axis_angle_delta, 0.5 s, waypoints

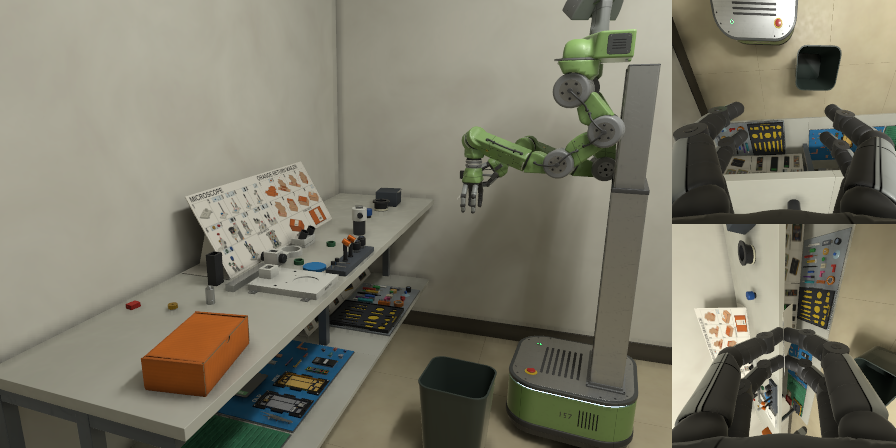R 453 -114 190, 78 13 -62, -61 -10 -79, 0, tips 19 -5 145, 18 5 145, -18 5 145, -18 -5 145. L 397 168 147, 0 0 -100, 0 100 0, 90, tips 18 53 147, 18 -53 146, -18 -53 147, -18 53 146. Base. Camera -57 2137 596, 45 -86 -25, -89 -46 -2

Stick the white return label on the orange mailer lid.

right position: 0.5 -0.4 -0.3; rotation: 0.41 0.91 0.00 0.7; thumb: 0.0 2.2 -1.3; index: 0.0 -2.7 -1.7; middle: 0.0 -2.7 -1.7; ring: 0.0 3.1 -2.1
left position: 0.5 -0.4 -0.1; rotation: 0.70 0.71 0.00 0.4; gripper: 9.0; thumb: 0.0 0.0 0.0; index: 0.0 0.0 0.0; middle: 0.0 0.0 0.0; ring: 0.0 0.0 0.0
base: -1.0 2.3 0.2
